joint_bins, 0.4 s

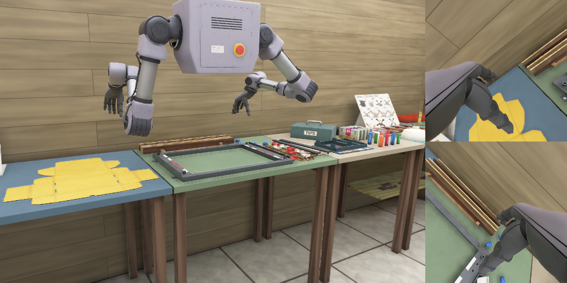R joints -11 49 123 43 -65 11, 436 -388 219, 0 1 -100, 97 26 0, 96, tips 15 -12 123, 26 105 124, 5 106 125, -16 106 122, -40 102 103. L joints 1 11 133 9 -96 8, 430 302 256, 0 0 -100, -100 0 0, 96, tips 15 12 123, 26 -105 124, 5 -106 125, -16 -106 122, -40 -102 103. Torso joints 731. Base. Camera -1122 569 462, 87 -43 -22, -44 -90 0

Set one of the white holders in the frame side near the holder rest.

128 126 128 127 127 128 255 128 128 128 128 128 128 128 128 128 128 128 128 128 128 128 128 130 128 129 128 129 255 128 128 128 128 128 128 128 128 128 128 128 128 128 128 128 128 127 89 94
